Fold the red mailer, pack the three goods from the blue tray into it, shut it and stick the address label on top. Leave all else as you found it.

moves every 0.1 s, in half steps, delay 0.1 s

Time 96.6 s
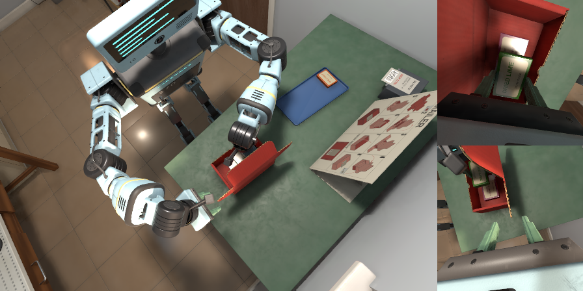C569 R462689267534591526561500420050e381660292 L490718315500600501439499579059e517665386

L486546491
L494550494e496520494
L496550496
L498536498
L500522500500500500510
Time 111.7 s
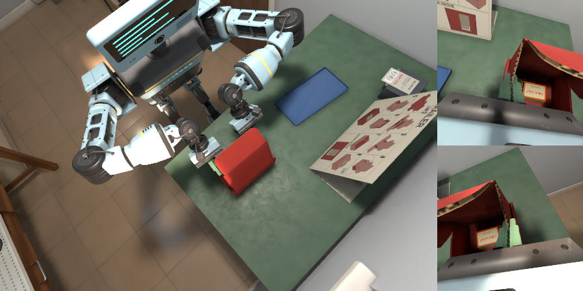C569 R465706294542569441418501443002e376654293 L505706326546570445424499435002e533659409

R491532514469500473500e514532495 L493538514467500474500
R493530512471500475500e520530497 L495536512469498477500
R494518508483500485500 L496524508479498487500
R498506504496500494500
R500500500 L502506502500500500500
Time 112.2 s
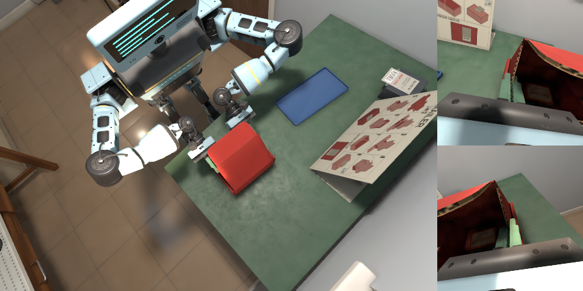C569 R463713297553543427418503443002e379662292 L503713329557544430423497436002e533668406

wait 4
R500498500
hold
hold
L500500500500500500500
hold
hold
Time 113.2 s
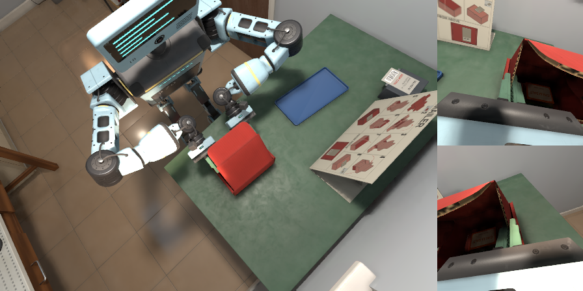C569 R463713297553543427418503443002e379662292 L503713329557544430423497436002e533668406

hold
L500500500500500500500
hold
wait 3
L500502500498500500526
hold
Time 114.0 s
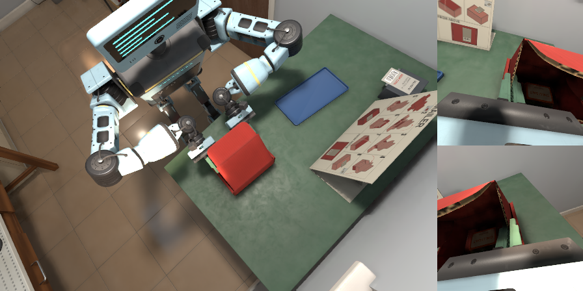C569 R463713297553544427418503443002e379662292 L503713329557544431423498436002e533668406

L500500500
hold
L500498500500500500500
hold
L492494510
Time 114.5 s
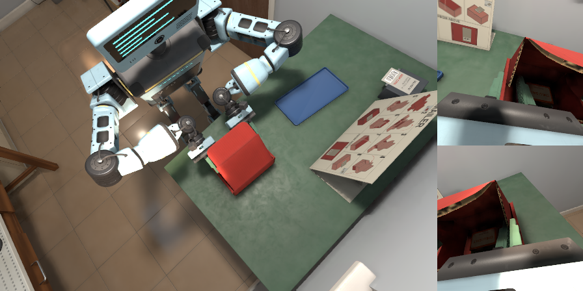C569 R463713297553544427418503443002e379662292 L503713329557544430423497436028e533668406

L476484533
L466478546504500506500e500484502
L468478542517498515500e498474504
L490476537529508515500
L524472539534528506500
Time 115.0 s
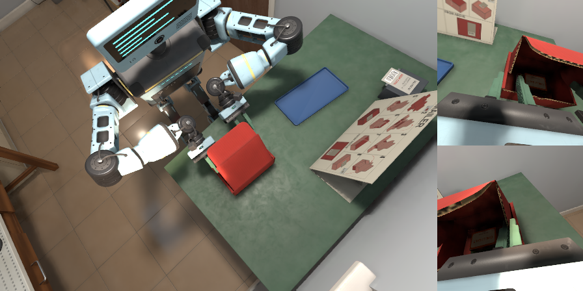C569 R463713297553544427418503442002e379662292 L496708338553553434423498436028e533665407

L548468542536544500528
L550450536536550498500
L537438520536550496500
L520430499534550496500
L505428482534550498500
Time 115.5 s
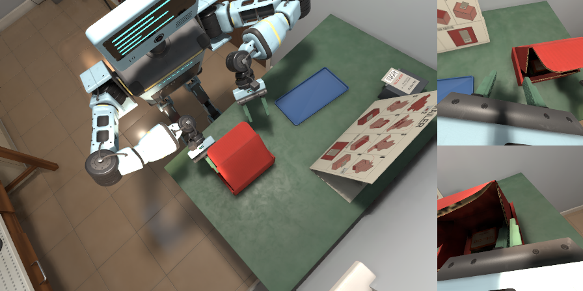C569 R463713297553544427418503443002e379661292 L506698346530573438406513470056e541655436

L489434469536548498500
L472444457536550496500
L460458450536550496500e464462414
L453472446536550496500e455468404
L449484444536550496500e447478394
